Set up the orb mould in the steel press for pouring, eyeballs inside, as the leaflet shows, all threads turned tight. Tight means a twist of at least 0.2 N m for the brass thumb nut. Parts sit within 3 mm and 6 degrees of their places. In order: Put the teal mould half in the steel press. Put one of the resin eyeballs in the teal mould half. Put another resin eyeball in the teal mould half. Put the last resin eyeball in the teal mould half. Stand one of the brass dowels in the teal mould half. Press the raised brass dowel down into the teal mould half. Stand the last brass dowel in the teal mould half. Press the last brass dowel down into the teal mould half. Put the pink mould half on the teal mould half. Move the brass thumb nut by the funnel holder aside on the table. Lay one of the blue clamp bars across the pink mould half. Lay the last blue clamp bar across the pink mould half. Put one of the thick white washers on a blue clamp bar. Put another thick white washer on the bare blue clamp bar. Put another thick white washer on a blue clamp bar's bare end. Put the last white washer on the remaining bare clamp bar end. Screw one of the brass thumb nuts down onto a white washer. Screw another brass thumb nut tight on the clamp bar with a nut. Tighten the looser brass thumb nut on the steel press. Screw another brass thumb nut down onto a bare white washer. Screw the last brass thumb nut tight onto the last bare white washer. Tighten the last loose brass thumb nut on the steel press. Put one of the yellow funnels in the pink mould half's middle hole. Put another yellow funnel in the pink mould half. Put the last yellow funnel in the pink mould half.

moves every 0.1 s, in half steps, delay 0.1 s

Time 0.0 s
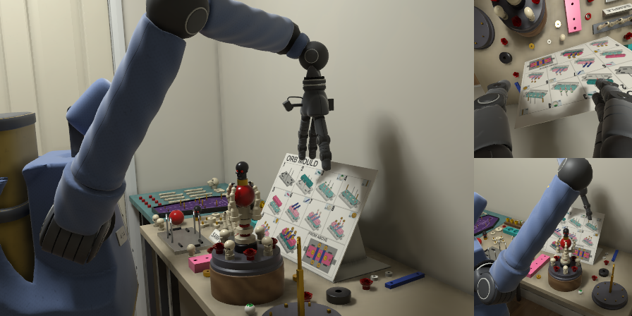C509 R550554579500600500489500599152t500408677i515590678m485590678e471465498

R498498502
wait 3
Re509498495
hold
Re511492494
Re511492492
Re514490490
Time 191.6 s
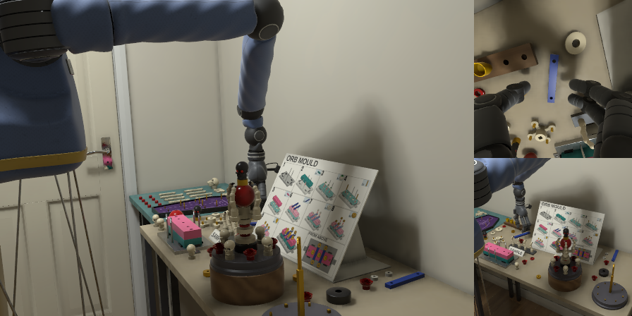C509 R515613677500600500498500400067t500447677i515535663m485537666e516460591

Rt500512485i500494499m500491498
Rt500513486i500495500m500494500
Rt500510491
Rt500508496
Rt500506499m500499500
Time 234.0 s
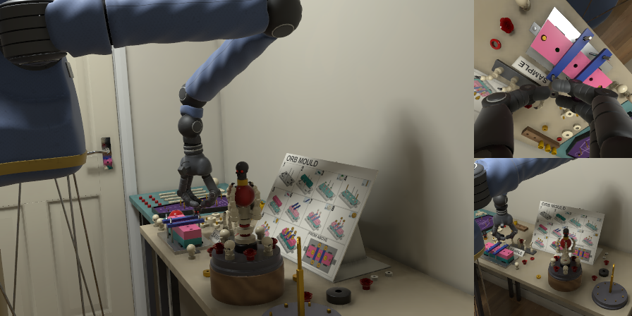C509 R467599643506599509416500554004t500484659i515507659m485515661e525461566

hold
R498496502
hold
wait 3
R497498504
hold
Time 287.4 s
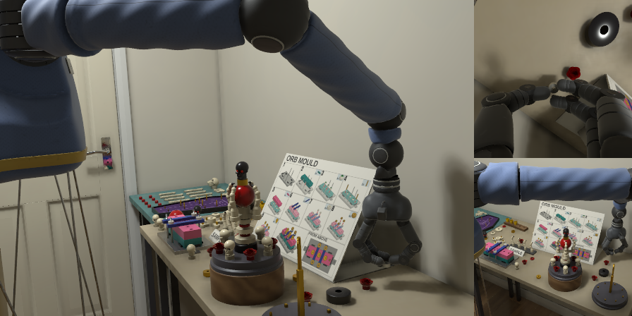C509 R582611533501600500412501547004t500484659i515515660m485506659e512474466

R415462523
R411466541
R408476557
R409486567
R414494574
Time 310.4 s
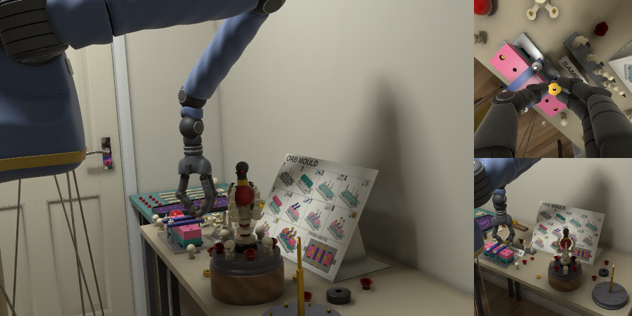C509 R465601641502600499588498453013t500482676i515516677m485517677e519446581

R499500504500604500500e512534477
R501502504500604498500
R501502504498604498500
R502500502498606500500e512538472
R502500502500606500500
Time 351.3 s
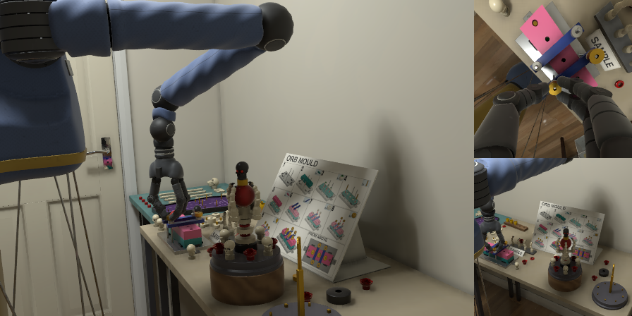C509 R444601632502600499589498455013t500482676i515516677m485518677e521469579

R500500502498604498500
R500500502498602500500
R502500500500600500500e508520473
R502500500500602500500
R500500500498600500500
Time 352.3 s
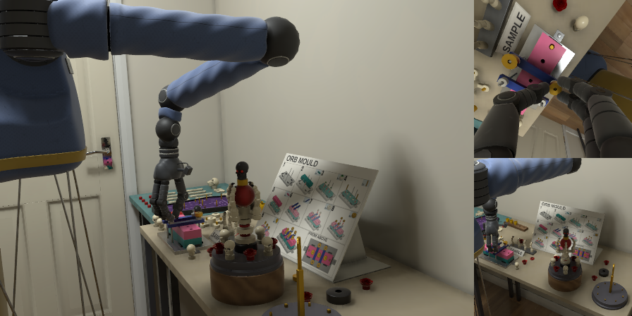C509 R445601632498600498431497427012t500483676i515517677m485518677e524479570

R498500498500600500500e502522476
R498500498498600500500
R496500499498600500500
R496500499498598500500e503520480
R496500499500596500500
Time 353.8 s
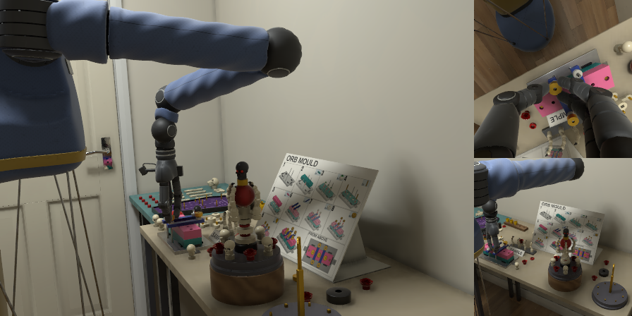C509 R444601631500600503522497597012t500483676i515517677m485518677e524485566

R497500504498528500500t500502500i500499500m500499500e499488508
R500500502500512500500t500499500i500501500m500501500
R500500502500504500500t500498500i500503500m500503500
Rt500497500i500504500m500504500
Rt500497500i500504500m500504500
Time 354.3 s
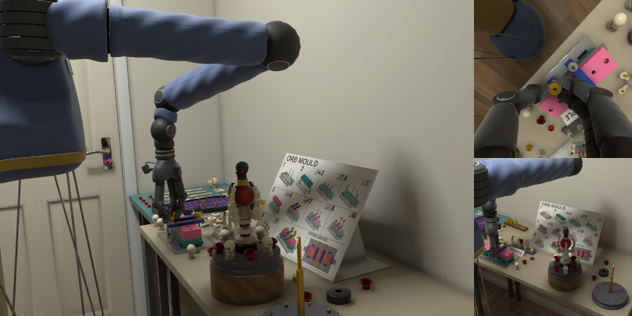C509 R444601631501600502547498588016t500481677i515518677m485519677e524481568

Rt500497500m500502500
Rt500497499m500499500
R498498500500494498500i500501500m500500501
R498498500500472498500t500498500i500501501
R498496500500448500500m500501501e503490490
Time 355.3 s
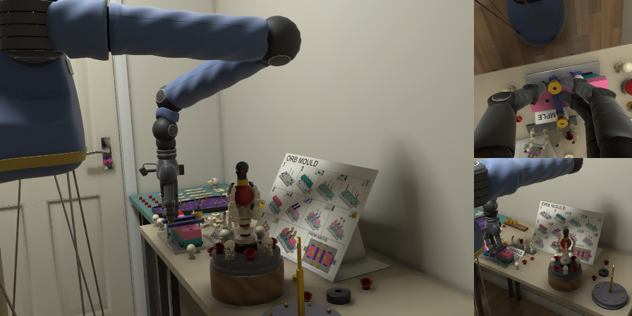C509 R445601631499600502471498596026t500475677i515523678m485523678e524477568

R502498502500404500500
R499500504500404500500e502480502
R499498504500406500500
R499496504500406500500
R497498504502404500500
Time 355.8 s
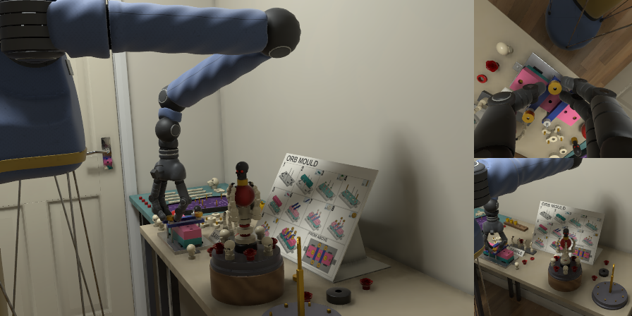C509 R445601631498600501412498547026t500475677i515524678m485523678e524472570

R497500504502402500500
R497498504500402500500
R495498503500402498500
R495498505500400498500
R495498503500400500500e492460525
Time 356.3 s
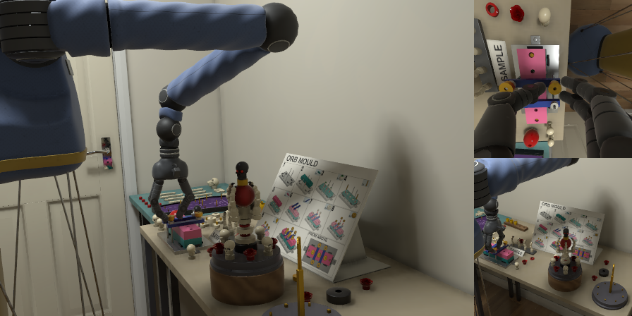C509 R445601632498600499408497460026t500475677i515524678m485523678e523469573

R495498503500400500500
R495498503502400500500
R494498501502398500500e494478515
R494498499500396500500
R494498501500396500500
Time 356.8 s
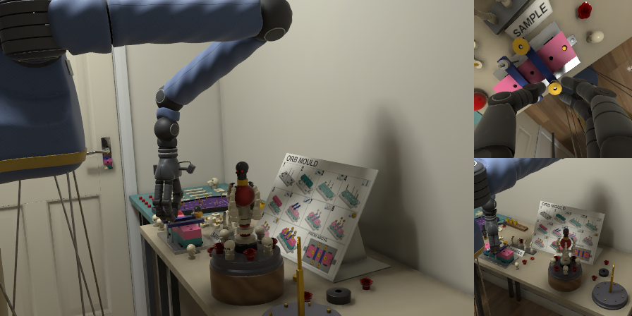C509 R445601632499600498478498403026t500475677i515524678m485523678e520461581

R494498501500398500500e494482513
R494498499502400500500e492478513
R494498499502400500500
R496496499502400500500
R496498499500402500500e495478509
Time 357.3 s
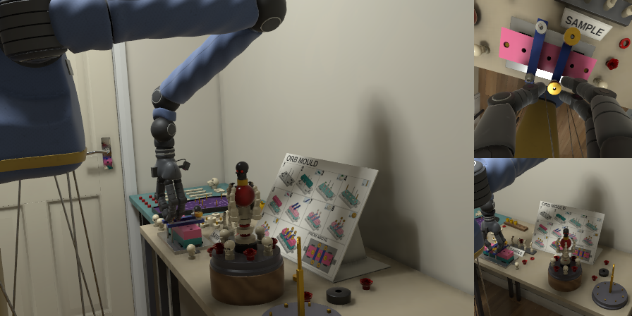C509 R444601632502600498572498431026t500475677i515524678m485523678e517454587

R496498497500400500500
R496498499500400500500
R498500498500402500500e498480502
R498500498502404500500
R498500498502408500500t500504500i500496500m500496500
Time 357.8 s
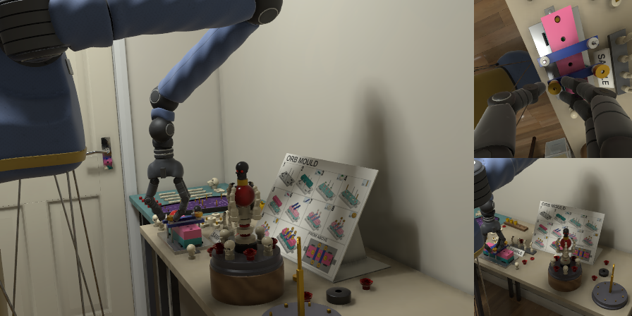C509 R444601632503600500600497505026t500475677i515524678m485523678e516450590

R498500498500424500500t500505500i500495500m500495500
R498498500500446500500t500505500i500495500
R498498502500468500500t500505500i500495500m500495500
R498498500500486500500t500502499i500498499m500499499
R498498500500498500500t500506497i500495498m500496498
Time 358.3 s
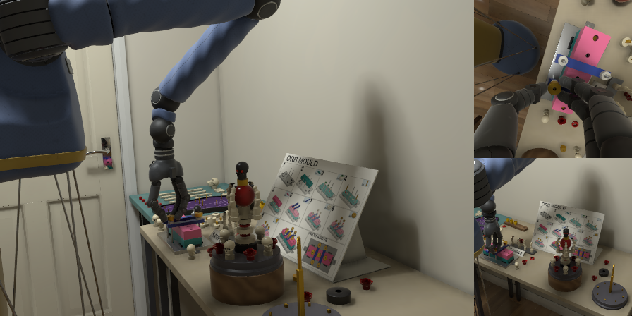C509 R444601631502600501579498561018t500479677i515520678m485519678e515447590

R496500501500508500500t500510496i500492497m500493497e500500498
R496498501500528500500e500502498
R495498503500550500500t500507498i500494498m500495499
R497498504500572500500
R497498504498586500500t500507497i500494498
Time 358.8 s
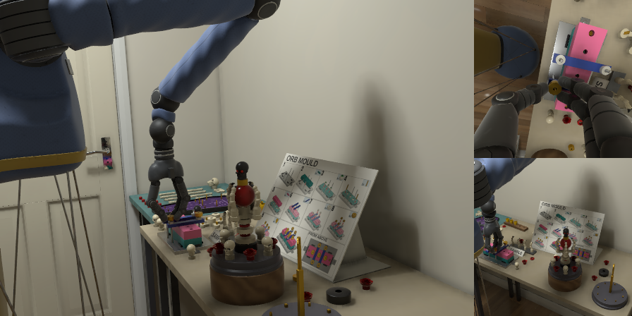C509 R444601631502600501589498546015t500481676i515518678m485518677e515448590

R497498504498594500500t500508497i500494498m500494498e505514495
R497498504498598500500t500510496i500493497m500493497
R499498504498598498500
R499498504498600498500t500511496i500492497m500492497
R499498504500600500500e509524481
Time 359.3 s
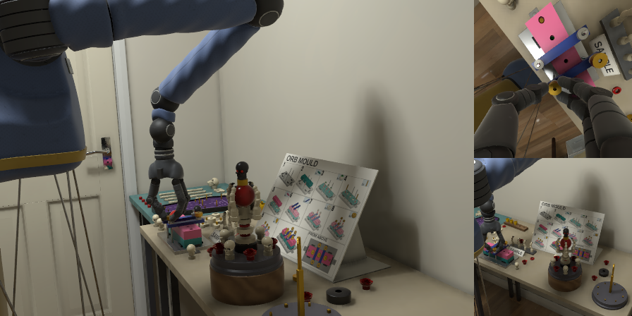C509 R444602632502600499593497464013t500482676i515517677m485517677e516453589

R499498504500600500500
R502496502500602500500
R502498502498604500500e512522476
R502498502498604500500
R502498502498604498500
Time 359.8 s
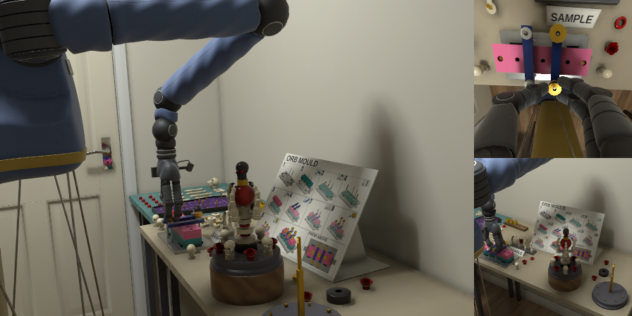C509 R444602633500600498527498404013t500482676i515517677m485517677e519459583

R502498500498602498500e510522475
R500496500498604500500
R500496498500604500500e513522470
R500498498500604500500
R500498498498600500500
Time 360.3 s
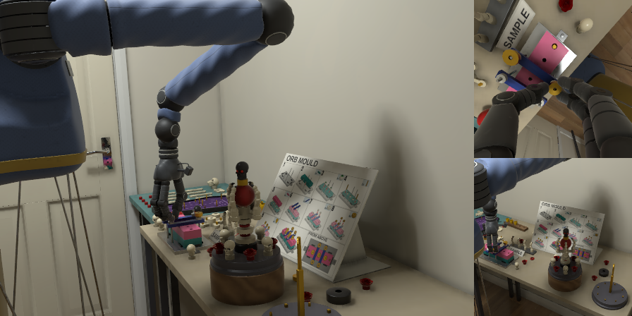C509 R445602632498600498437497423013t500482676i515517677m485517677e522465577

R500498498498600500500e508522473
R498498498498600500500
R498496498500600500500e506518473
R496496497500598500500
R496498497498598500500
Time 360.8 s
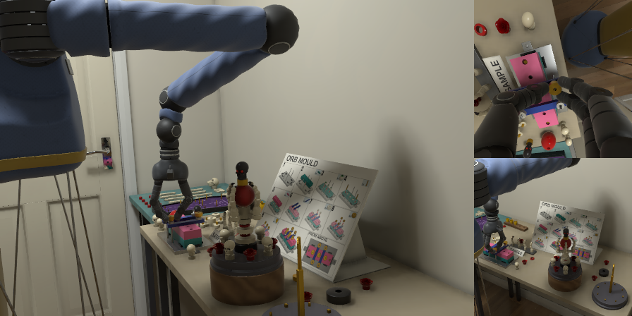C509 R446602632497600501401497512013t500482676i515518678m485518677e524472570

R496498499498598500500e504518484
R496498499498596500500
R496496499500596500500
R494498499500594500500e502518486
R494498501498594500500
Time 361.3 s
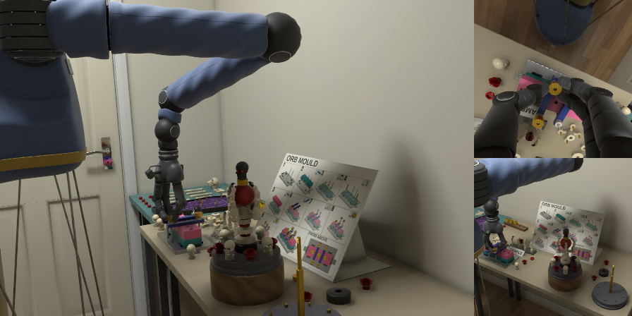C509 R445602631498600502440497580013t500482676i515518678m485517677e524477567

R494496501498596500500
R496498501498596500500e501512496
R496498501500590500500
R495496503500574500500e497494506
R496498501500554500500t500507497i500494498m500495498e498466516
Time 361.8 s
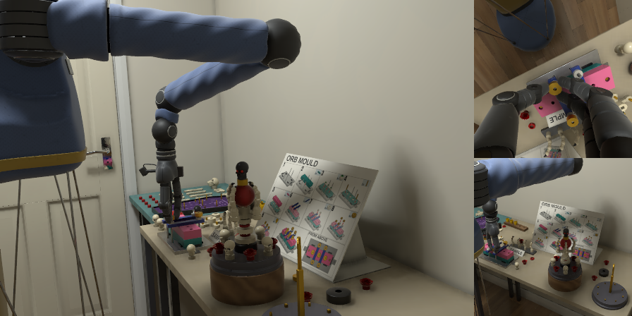C509 R444602631500600502521498598013t500482676i515518678m485517677e524480568

R498498502500532500500t500502499i500498499m500498499
R498496502500514500500t500499500i500501500m500501500
Rt500498500i500503500m500503500
Rt500497500i500504500m500504500
R498498502t500497500i500504500
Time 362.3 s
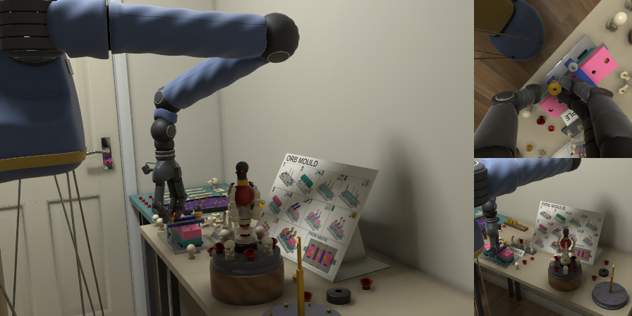C509 R444602631501600503547497588016t500480676i515519678m485519677e523476571

hold
R498498502500494500500t500498500m500502500
R498498500500474498500t500498500e500492498
R498498500500450498500
R498496502500428500500m500501501
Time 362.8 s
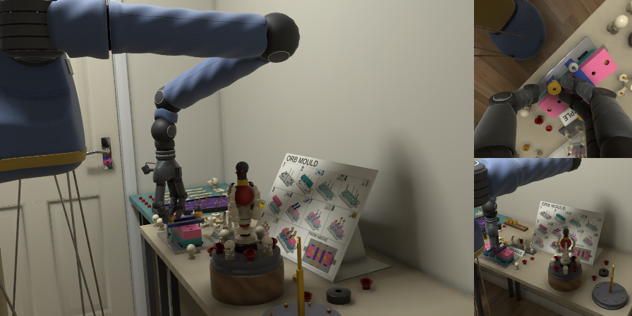C509 R444602631501600503540497592024t500476676i515523678m485522677e523475571

R500496500500414500500t500499500i500501500e503482490
R502496500500406500500
R502496502500404500500
R500498502500404500500e503482496
R500498502500404500500
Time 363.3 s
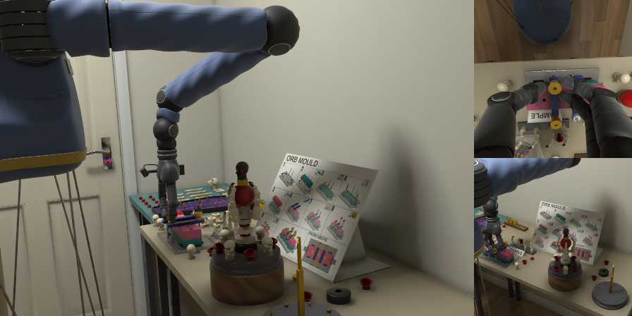C509 R445601631499600502456497590026t500475676i515524678m485523678e524470571

R499498504502406500500
R499498504502406500500e499480506
R500498502500404498500
R497498506500404500500
R497498506500402500500e496478512
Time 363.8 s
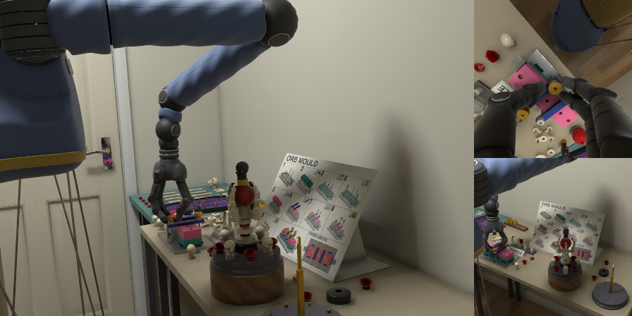C509 R445601631498600501403498523026t500475676i515524678m485523678e523465574

R497498504500402500500
R497498504502402500500e494474515
R497498504502402500500
R497496504500400500500
R493498503500400500500
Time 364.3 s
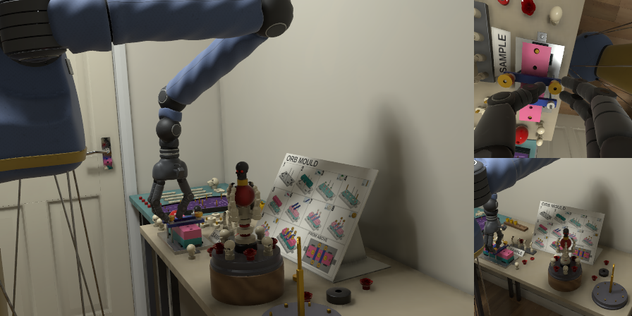C509 R446601632498600499416497445026t500475676i515524678m485523678e521459579

R493498503502400500500e488476523
R496498501502398500500
R496498501502396498500
R494498501500396500500e488478523
R494498501500398500500
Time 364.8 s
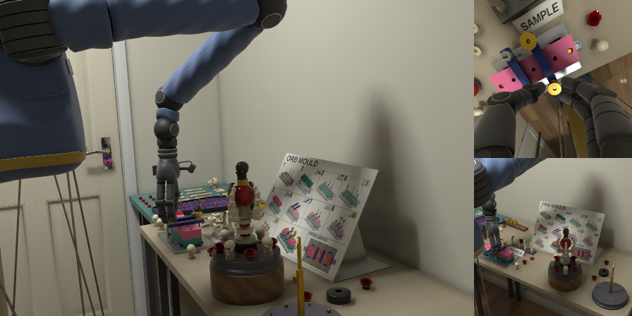C509 R445601633500600498494498400026t500475676i515524678m485523678e518453586

R494498499500400500500e489476519
R494498497502398500500
R494496499502398500500e490476513
R496498497502400500500
R496498497500402500500
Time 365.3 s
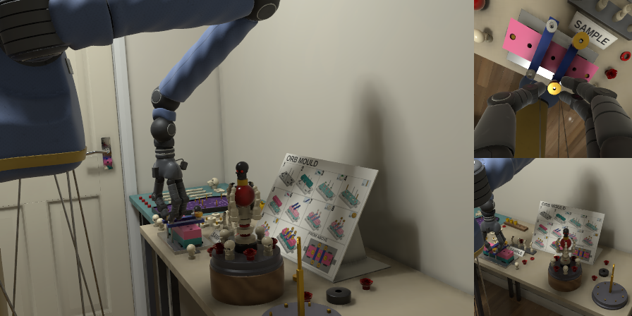C509 R444601632502600498577498436026t500475676i515524678m485523678e514447592

R496498499500402500500e490480511
R498498500502402500500
R498500498502402500500
R499502496500408500500t500503500i500497500m500496500e495486503
R498502498500424500500t500504500i500496500m500495500
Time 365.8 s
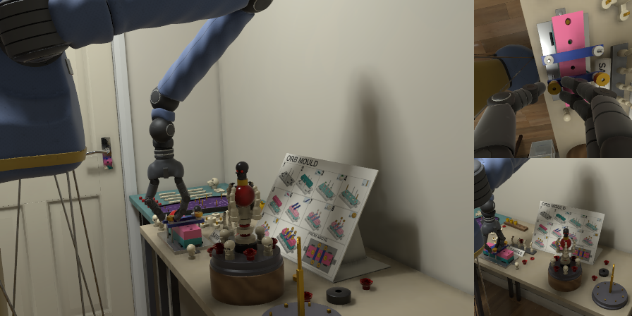C509 R444601632502600501598498522026t500475676i515524678m485523678e512442594

R498498500500444500500t500504500i500496500m500495500
R498498502500466500500t500504500i500496500m500494500
R498498502500484500500t500504500i500495500m500499500
R496498499500498500500t500501500i500499500m500499499
R496498499500508500500t500504498i500498499m500496498
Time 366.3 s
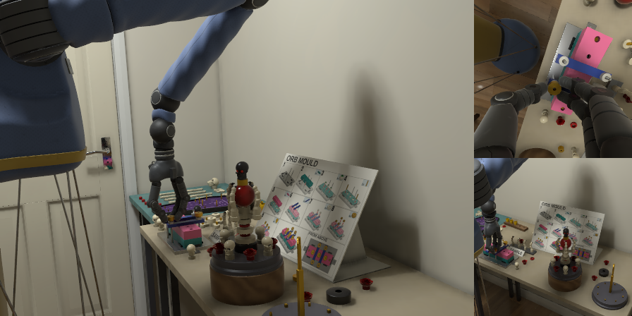C509 R444602631502600501578498563017t500480677i515519678m485518679e511439596

R496498501500526500500t500507497i500495498m500492497
R497498504500548500500
R497498504500570500500t500507498i500494498e523544469
R497498504498588500500i500494498e526558465
R497498504498598500500t500509497i500493498m500492498
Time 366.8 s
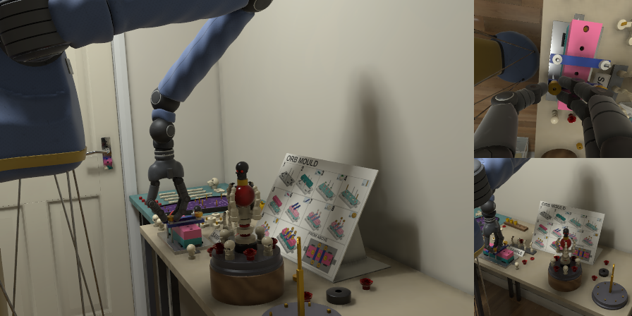C509 R444602631502600501594498534015t500480676i515519678m485518678e513444593

R497498506498598498500t500510496i500492497m500491497
R497498506498598498500e507520491
R497498506500600498500t500511496
R499498504500600500500
R501498504500602500500e512522477
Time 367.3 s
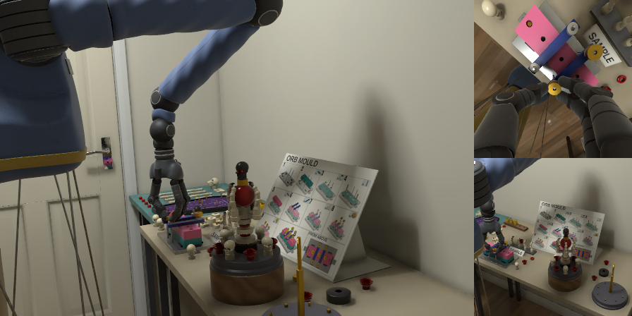C509 R444602632502600499580497440014t500481676i515518678m485518678e517454588

R501498504498602500500
R502498502498602500500
R502498502498602500500e512524474
R502498500500602498500
R502498500498604498500e512520474
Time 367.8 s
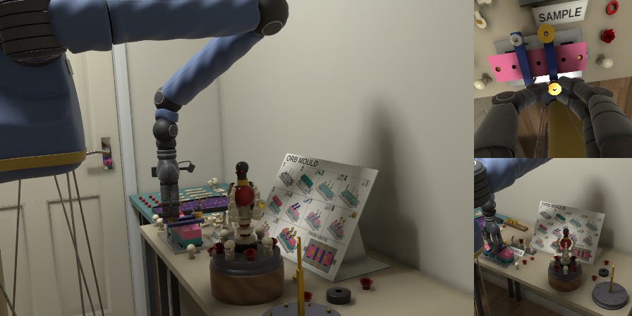C509 R445602633500600497499497400014t500481676i515518677m485517678e520460582

R502498500498604500500
R502498500498604500500
R500498498500602500500e513522470
R500498498500602500500
R500498498498600500500
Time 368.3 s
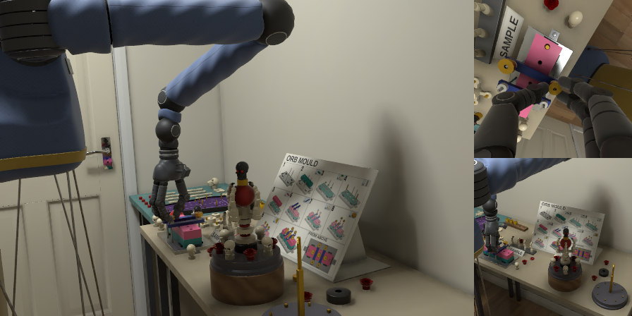C509 R445602632498600498423497436014t500482676i515518677m485517678e522465577

R498498498498598500500e508522475
R498498498498598500500
R498498498498598500500
R496498497498598500500e507518479
R496498497500598498500
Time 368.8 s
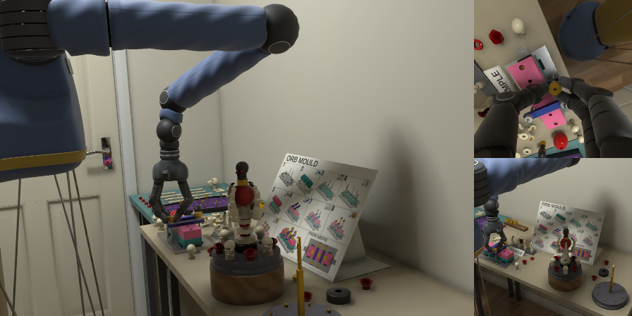C509 R445602631497600501405497530014t500482676i515518677m485518678e524472570

R496496499500594498500
R494498499498594500500e503500496
R496498499498592502500e498494500
R494498499500594500500
R494498499500594500500e499516492
